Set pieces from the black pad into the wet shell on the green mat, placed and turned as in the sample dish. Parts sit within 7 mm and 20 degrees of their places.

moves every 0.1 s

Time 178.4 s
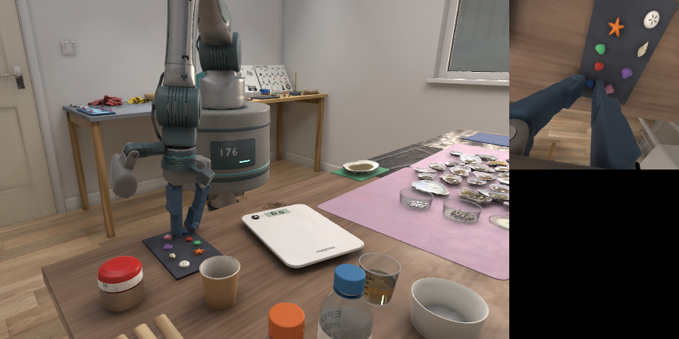C517 R462581405494600496420493441016e469433453

R502498499
R503498499
R503498502
R503498503
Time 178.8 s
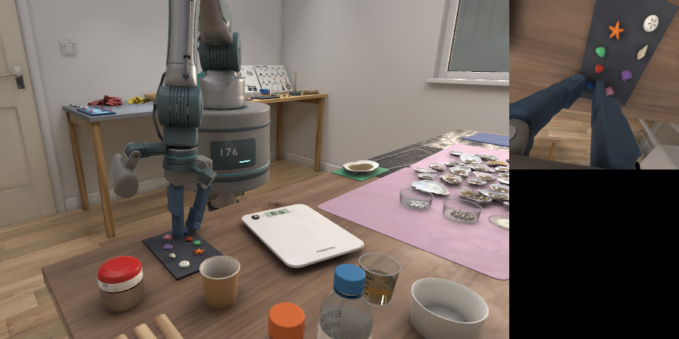C517 R462581405494600496420493441016e469433453

R503498504
R504498503
R504499504
R504499504
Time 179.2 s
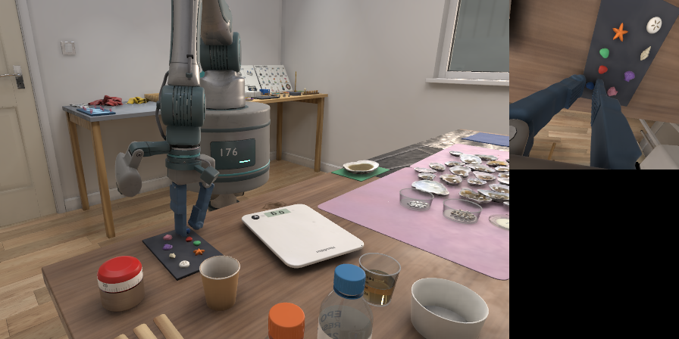C517 R464581406494600496420493441016e470433453

R504499504
R504498503
R503499503
R501499502
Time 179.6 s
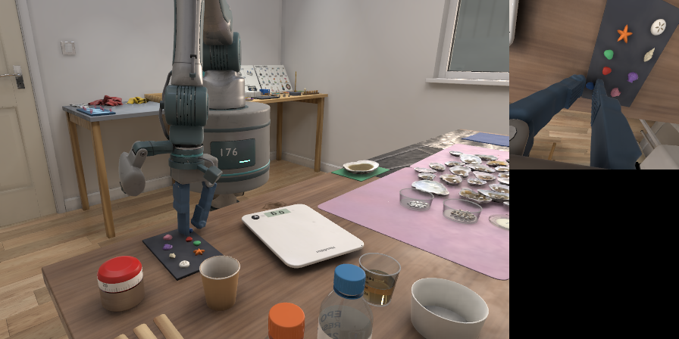C517 R465581407494600496420493441016e471433454

R500498501
R499495500
R499492500499499499500
R500493501500493499500
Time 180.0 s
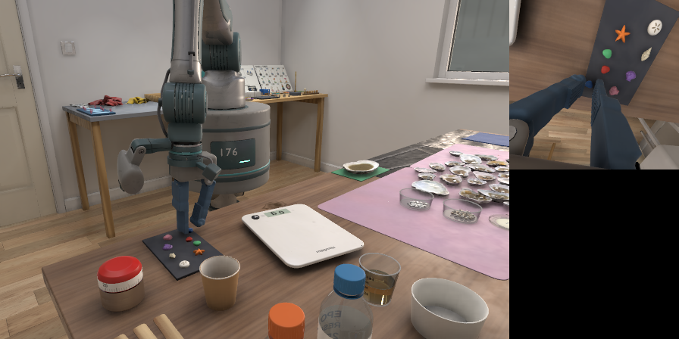C517 R465579407495600496420493440016e470432454

R501495502501486499500
R502496502503476499500
R501496502504466497500
R501497502504455496500
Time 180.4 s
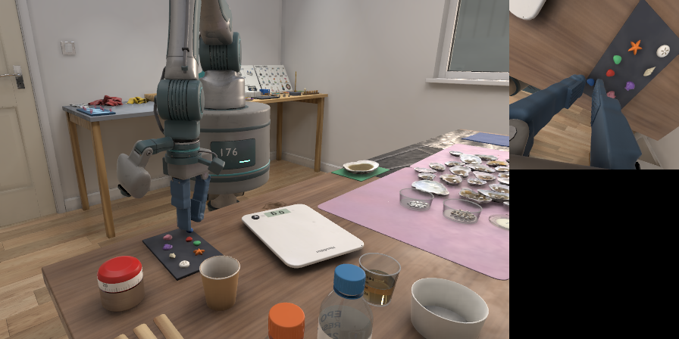C517 R465578407498600499448498415016e469431455

R501497503503448494500
R501497503503443493500
R501497503502441492500
R502498503501441491500
